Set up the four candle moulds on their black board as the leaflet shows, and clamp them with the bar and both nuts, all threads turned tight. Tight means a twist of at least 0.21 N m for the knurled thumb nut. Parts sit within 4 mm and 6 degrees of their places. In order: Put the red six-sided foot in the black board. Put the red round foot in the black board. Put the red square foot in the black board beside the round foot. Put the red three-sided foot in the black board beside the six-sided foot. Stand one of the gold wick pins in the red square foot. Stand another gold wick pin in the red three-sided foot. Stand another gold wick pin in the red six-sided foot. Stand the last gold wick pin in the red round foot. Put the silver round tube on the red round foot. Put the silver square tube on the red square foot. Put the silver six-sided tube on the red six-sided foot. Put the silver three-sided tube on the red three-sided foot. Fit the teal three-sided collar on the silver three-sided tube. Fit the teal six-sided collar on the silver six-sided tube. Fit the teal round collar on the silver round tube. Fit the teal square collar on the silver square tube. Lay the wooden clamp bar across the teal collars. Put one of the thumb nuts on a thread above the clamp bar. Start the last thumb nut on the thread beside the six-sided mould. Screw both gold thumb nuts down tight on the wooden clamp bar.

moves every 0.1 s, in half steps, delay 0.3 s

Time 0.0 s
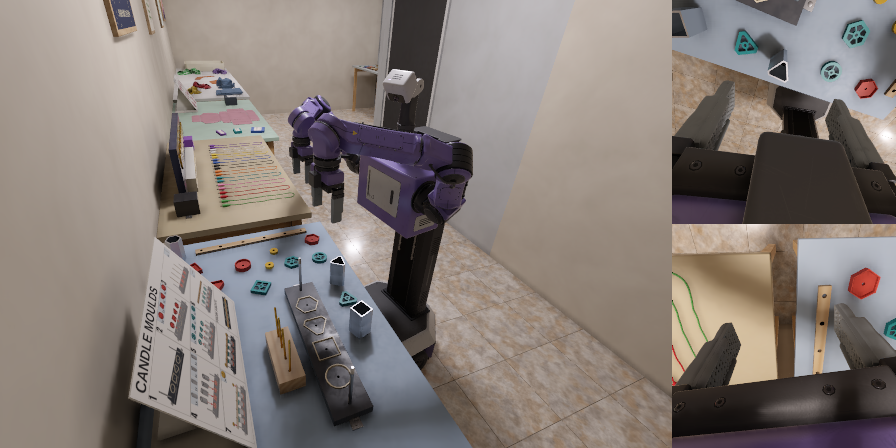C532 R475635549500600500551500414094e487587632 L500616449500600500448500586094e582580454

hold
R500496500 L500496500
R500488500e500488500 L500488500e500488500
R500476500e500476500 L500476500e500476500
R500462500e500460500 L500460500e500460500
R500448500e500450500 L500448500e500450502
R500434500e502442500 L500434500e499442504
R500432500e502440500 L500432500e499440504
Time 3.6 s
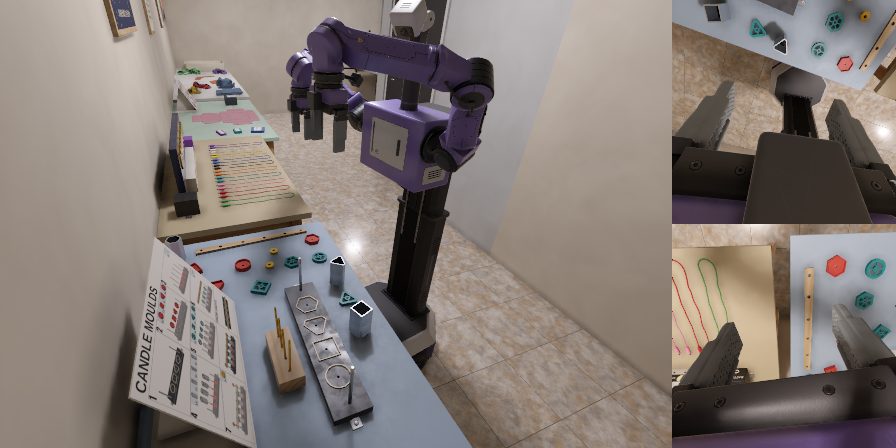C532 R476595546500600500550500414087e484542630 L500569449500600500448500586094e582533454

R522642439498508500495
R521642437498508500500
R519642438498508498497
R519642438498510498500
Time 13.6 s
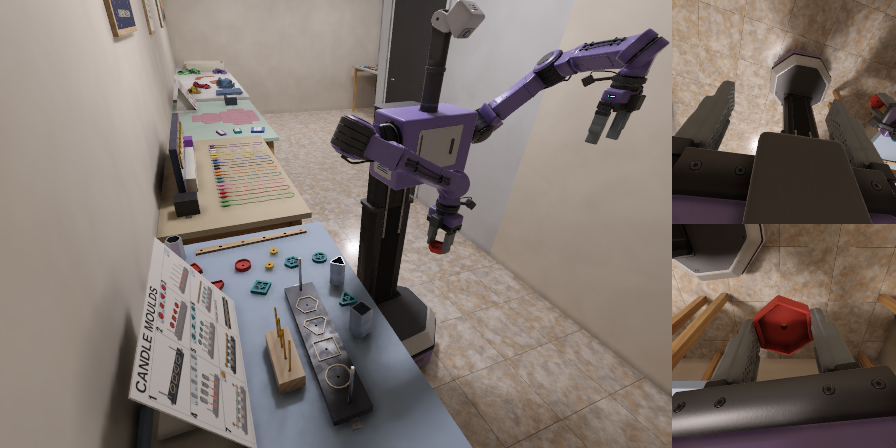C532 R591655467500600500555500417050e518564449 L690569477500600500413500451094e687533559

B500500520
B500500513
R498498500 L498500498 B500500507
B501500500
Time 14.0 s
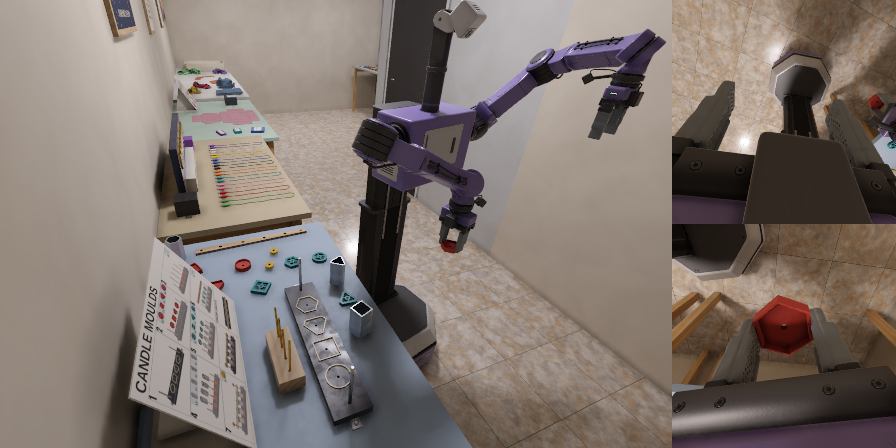C532 R600655468500600500563500423050e529564443 L698569488500600500418500443094e687533569

B504500492
B508500484
B513500476
R499502496 L501500494 B517500468
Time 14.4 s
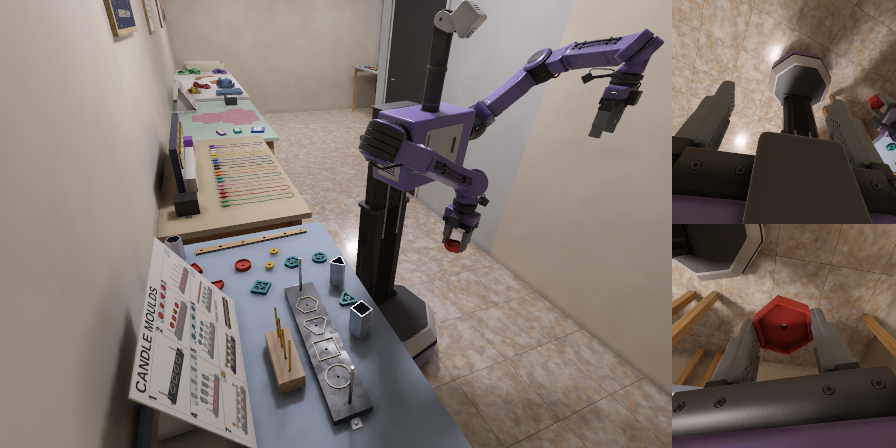C532 R603655469500600500565500424050e532564442 L699569491500600500420500441094e687532572

B521499460
B525499454
R498500498 L497500496 B528499448
B531498443
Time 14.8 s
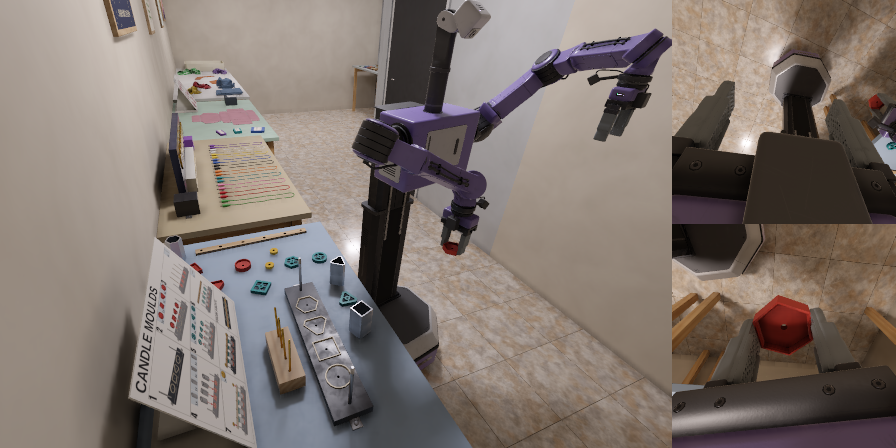C532 R599655462500600500559500419050e525564441 L697569477500600500415500447094e691532555

B535498436
R498500498 B538498432
L497500496 B540497428
B541497422
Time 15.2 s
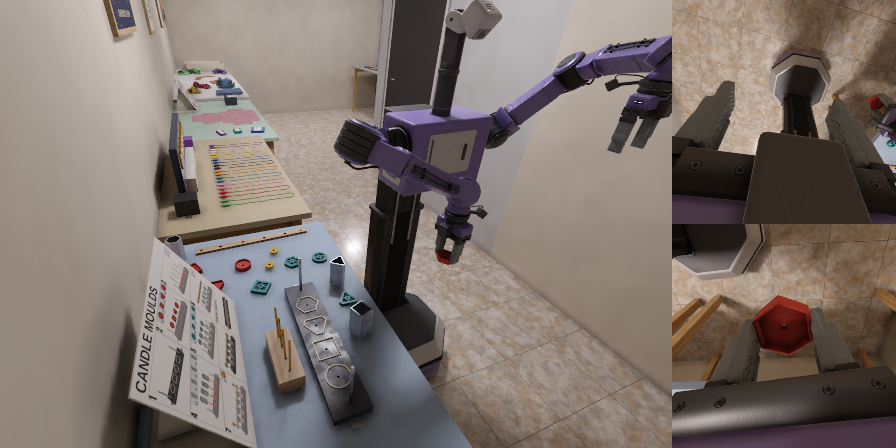C532 R590655452500600500547500412050e516564441 L690569453500600500409500459094e695532534

B543497421
B545497419
B546496416
L498500498 B546496415
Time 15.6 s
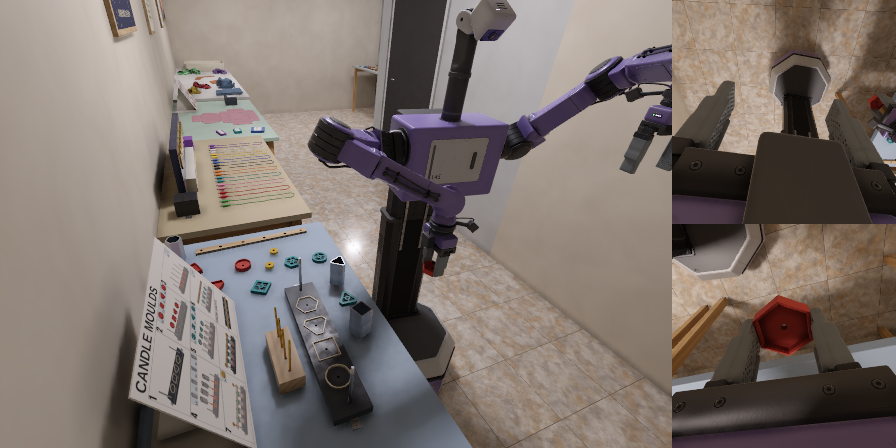C532 R576655437500600500527500404050e500564443 L673569417500600500402500480094e695532496

B546496416
B546496417
B545496417
B544496420
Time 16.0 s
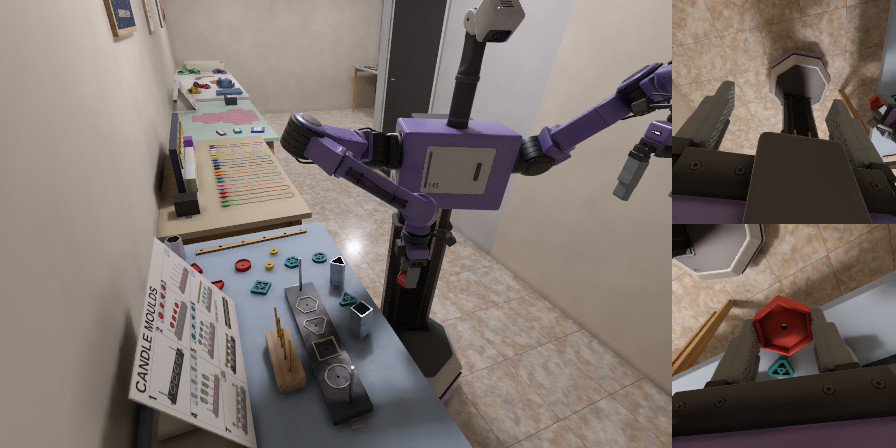C532 R552655424500600500500500400050e479564452 L640569378500600500400500508094e681532442

B543496423
B541497427
L500500502 B539497431
B536497435
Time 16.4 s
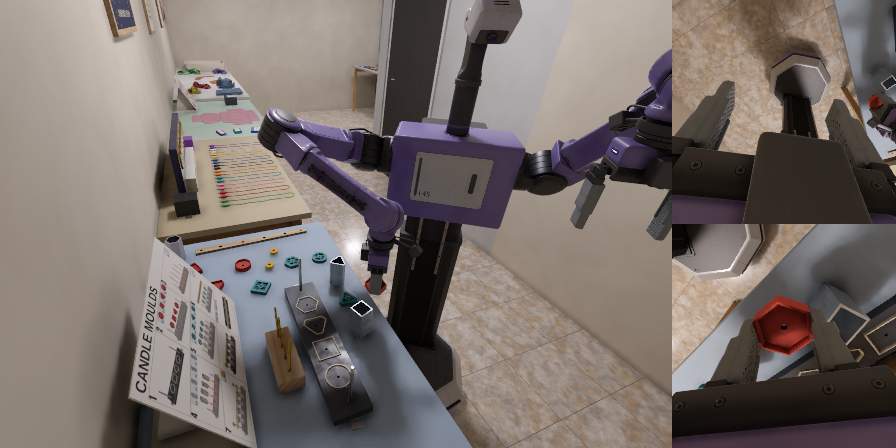C532 R532655419500600500478500402050e468564460 L607569355500600500404500529094e664532413

B533497439
B530498446
L503498504 B527498453
B523498459
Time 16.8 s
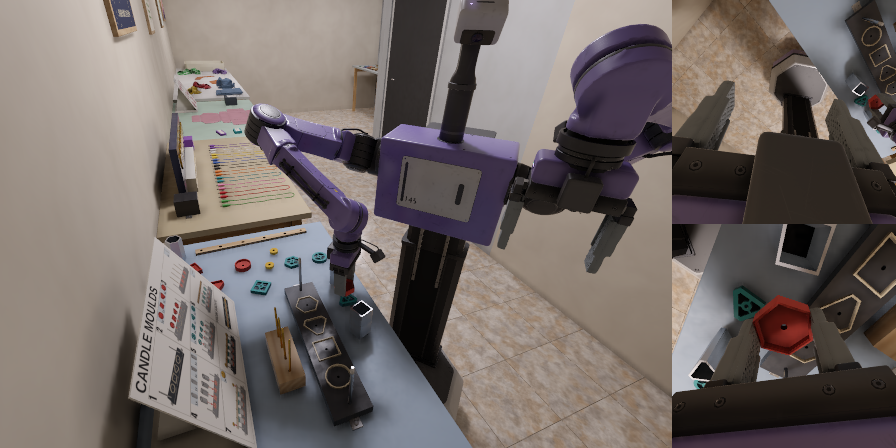C532 R511655418500600500458500409050e458564472 L571569339500600500413500549094e640532384

B519498465
B515499473
B511499480
L504498501 B507499487
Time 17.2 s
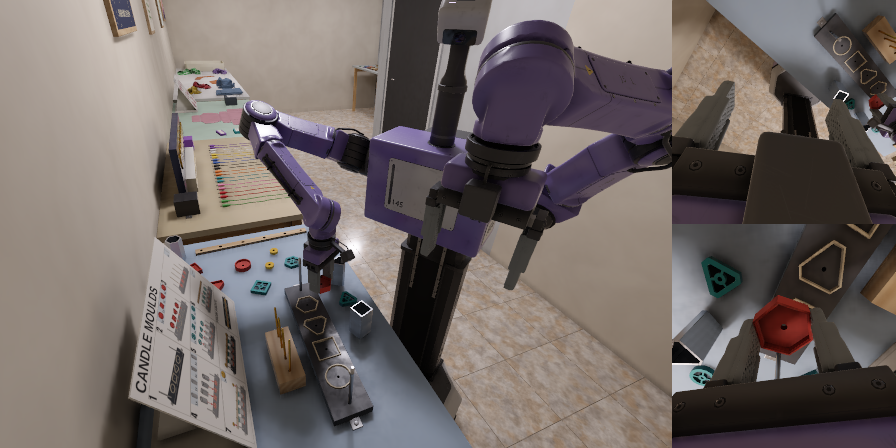C532 R497655420500600500445500417050e452564481 L544569333500600500421500561094e619532367

R504498499 L506498501 B503499493
hold
hold
R502500500
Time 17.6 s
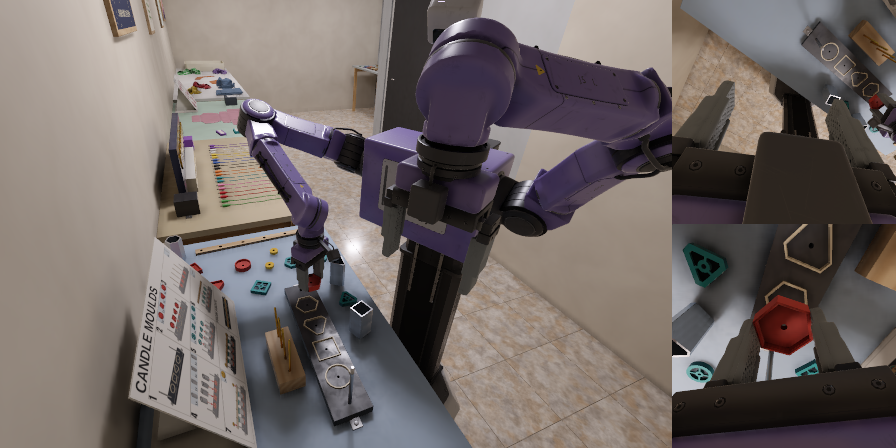C532 R491655422500600500440500420050e450564485 L533569332500600500425500566094e610532361

hold
hold
hold
hold
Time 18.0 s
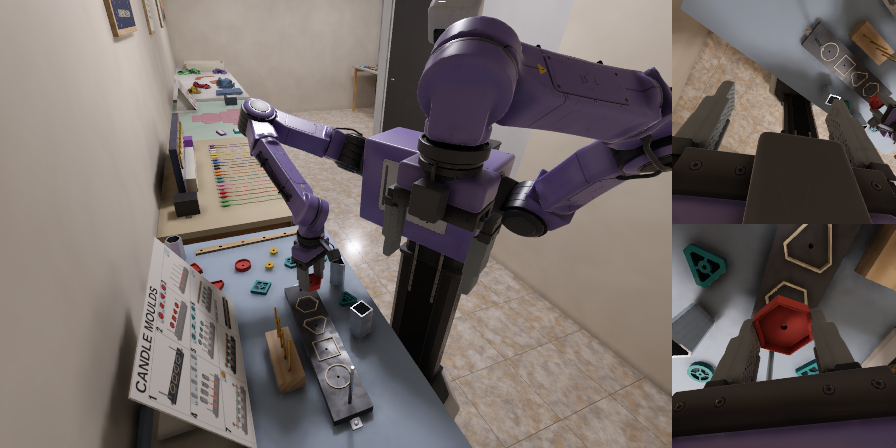C532 R491655422500600500440500420050e450564485 L534569332500600500425500566094e610532361

hold
R496512503 B500500500
R491528506500502500500
R485548509
